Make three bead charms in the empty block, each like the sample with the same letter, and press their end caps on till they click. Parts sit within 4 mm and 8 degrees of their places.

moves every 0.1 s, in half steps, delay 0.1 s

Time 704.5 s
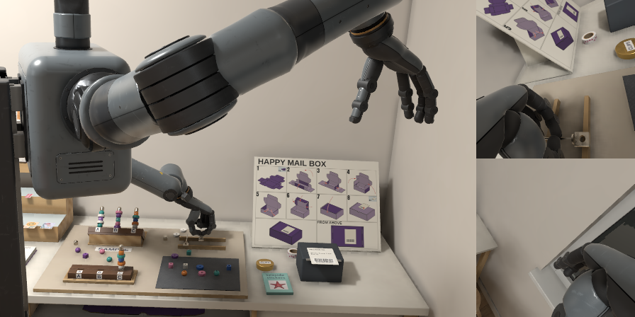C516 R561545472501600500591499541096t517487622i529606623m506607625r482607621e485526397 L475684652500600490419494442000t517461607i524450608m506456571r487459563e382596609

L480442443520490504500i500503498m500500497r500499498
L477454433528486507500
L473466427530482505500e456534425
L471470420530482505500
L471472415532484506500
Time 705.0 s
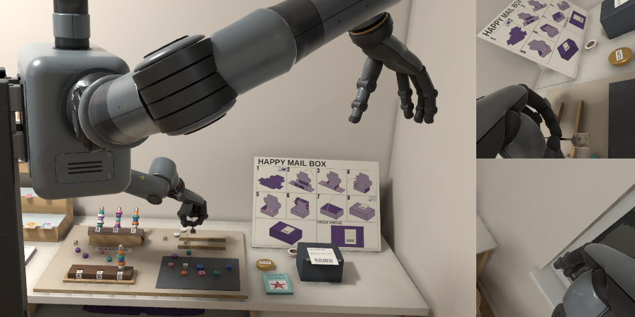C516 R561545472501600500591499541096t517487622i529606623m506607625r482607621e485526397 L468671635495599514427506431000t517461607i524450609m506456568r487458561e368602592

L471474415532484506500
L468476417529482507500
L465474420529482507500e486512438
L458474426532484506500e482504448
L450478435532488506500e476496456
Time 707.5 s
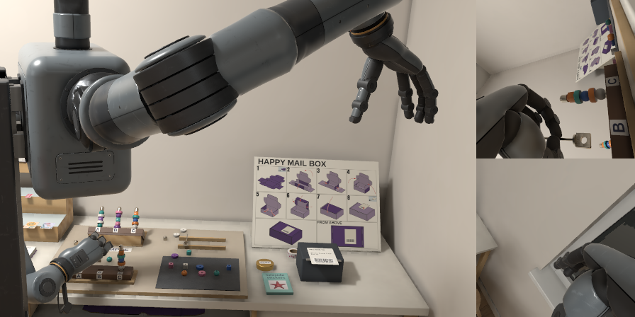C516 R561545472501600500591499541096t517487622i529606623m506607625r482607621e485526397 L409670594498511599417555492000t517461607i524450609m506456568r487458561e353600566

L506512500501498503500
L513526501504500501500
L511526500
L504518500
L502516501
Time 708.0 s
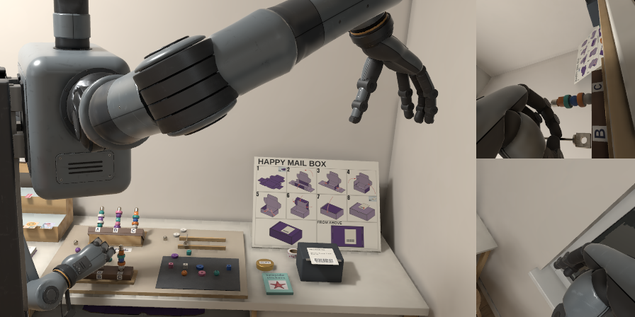C516 R561545472501600500591499541096t517487622i529606623m506607625r482607621e485526397 L411675594498510600416554493000t517461607i524450609m506456568r487458561e358604565

L499514502
L499508502
L500504500499498502500
hold
L500500500500500500500
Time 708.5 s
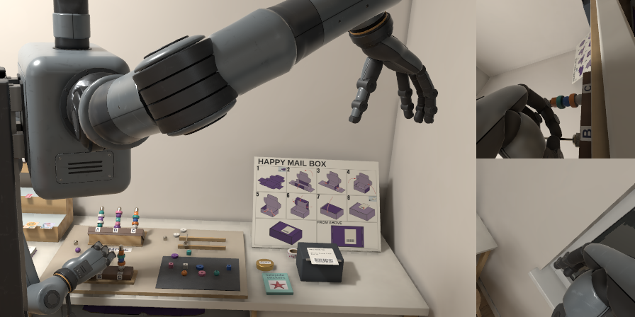C516 R561545472501600500591499541096t517487622i529606623m506607625r482607621e485526397 L411677594497510599416554492000t517461607i524450609m506456568r487458561e359605564

Lt502498500
L500510500t501499500i500501500
L500518500t500501500i500499500
L500514500t500502500i500498500
L500504500t500503500i500498500
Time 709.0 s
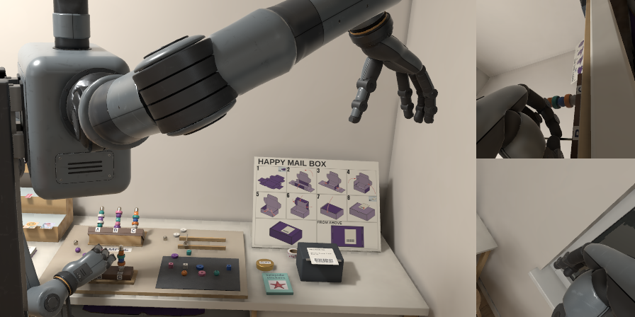C516 R561545472501600500591499541096t517487622i529606623m506607625r482607621e485526397 L411680594497510599416554492000t517462607i524449609m506456568r487458561e362607563

Lt500503500i500497500
Lt500507500i501491500m500500503r500501502
Lt500505500m500500505r500501504
Lm500500505r500501505
Lm500500504
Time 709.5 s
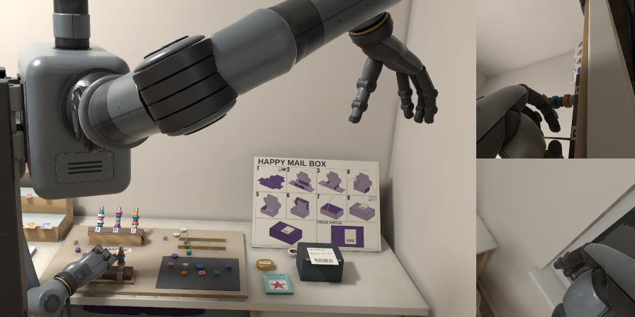C516 R561545472501600500591499541096t517487622i529606623m506607625r482607621e485526397 L411680594497510599416554492004t517468607i525440609m506456572r487460564e361607563

L500496500t500502500i500497500r500500502
L500474494t501507501i501492500
L500448485t501508500i501491500m500500501
L505424483t500507500
L512414485498500499500
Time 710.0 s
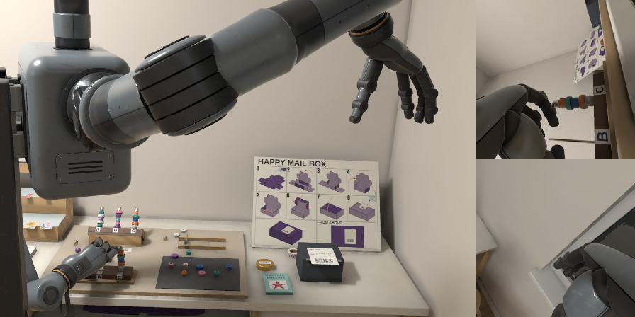C516 R561545472501600500591499541096t517487622i529606623m506607625r482607621e485526397 L412670592497510599416554492016t518476607i526431609m506456575r487460566e354601565

L525436503487496495500
L538466524476490490500
L548486536470488488500
L554494543468490488500
L555496547468490488500
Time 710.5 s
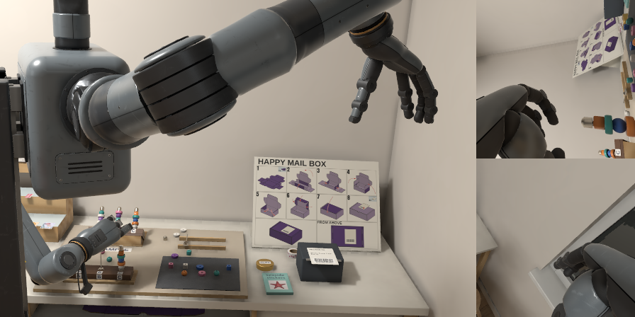C516 R561545472501600500591499541096t517487622i529606623m506607625r482607621e485526397 L422661598491532594422557473018t517478607i526430609m506456575r487460566e349595569

L553496546468490488500
L553496546468488488500
L555496547468488488500
L555496547468490488500
L553498546468490489500
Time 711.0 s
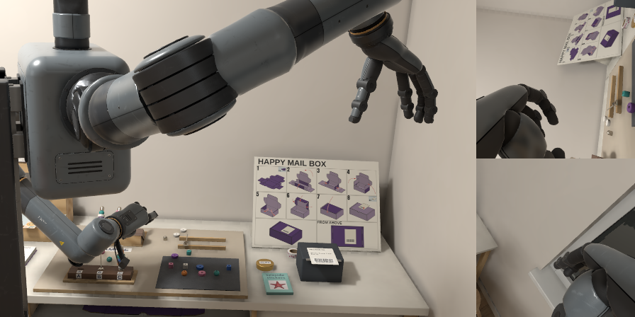C516 R561545472501600500591499541096t517487622i529606623m506607625r482607621e485526397 L437661611486560579433553448018t517478607i526430609m506456575r487460566e352597571

L553498546468490489500
L553496546468490488500
L552496548468488488500
L550500548468488488500
L545508544468490488500
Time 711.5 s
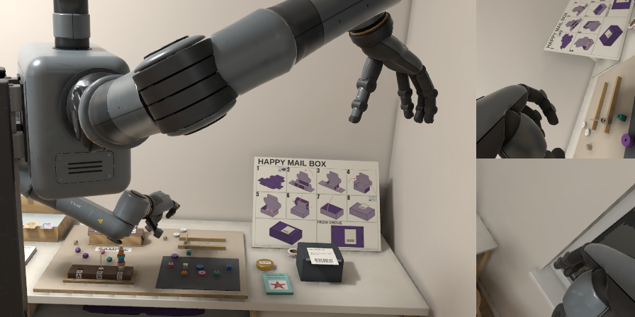C516 R561545472501600500591499541096t517487622i529606623m506607625r482607621e485526397 L451662623486582555446540426018t517478607i526430609m506456575r487460566e359604572

L537518536468490488500
L525532525468488489500
L511546515468488489500
L503558510468488488500
L500566506468488488500
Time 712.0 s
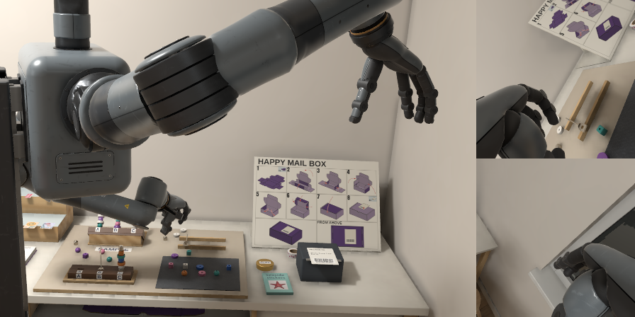C516 R561545472501600500591499541096t517487622i529606623m506607625r482607621e485526397 L457673628492596526458520411018t517478607i526430609m506456575r487460566e367609573

L498568506468490488500e515508506
L500564506470490488500e513506510
L500552506476490490500e514506508
L499536502483494493500
L500518500491498496500
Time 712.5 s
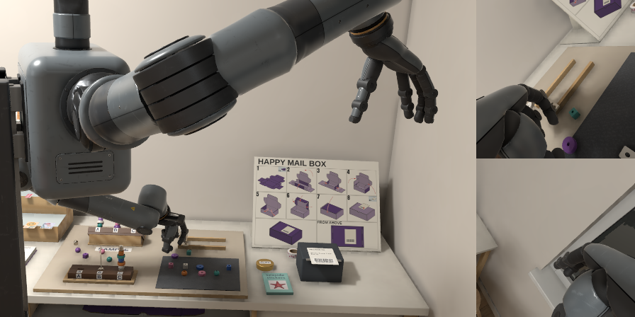C516 R561545472501600500591499541096t517487622i529606623m506607625r482607621e485526397 L457689629500600501468501405018t517478607i526430609m506456575r487460566e370611574

hold
hold
hold
L498512499
L496524499t500498500i500503500
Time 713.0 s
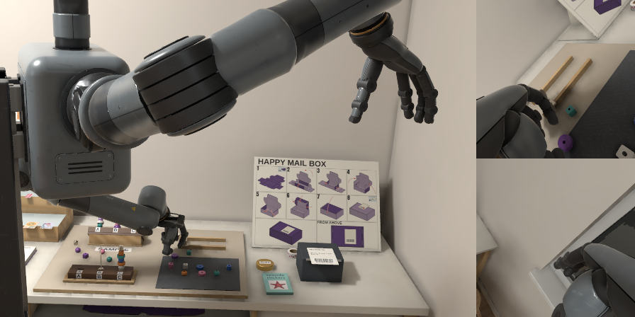C516 R561545472501600500591499541096t517487622i529606623m506607625r482607621e485526397 L457691629500600500468500405018t517478607i526430609m506456575r487460566e371611574

L499526497t500496500i499505500
L500522500t500496500
L500514500t500497500i499505500
L500504500t500498500i499505500
Lt500498500i499505500
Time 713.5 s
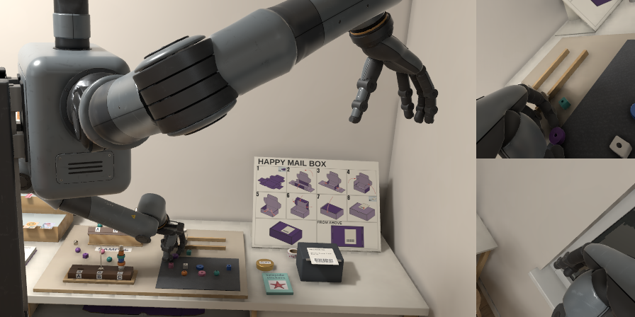C516 R561545472501600500591499541096t517487622i529606623m506607625r482607621e485526397 L456695628500600500468500405010t517473607i525437609m506456575r487460566e372612573

Lt500497500i499505500
Lt500497501i500500499
Lt501500500i500502499
Lt501498499i500504498m500500498r500500499
Lt501496498i500506497m500500497r500500497
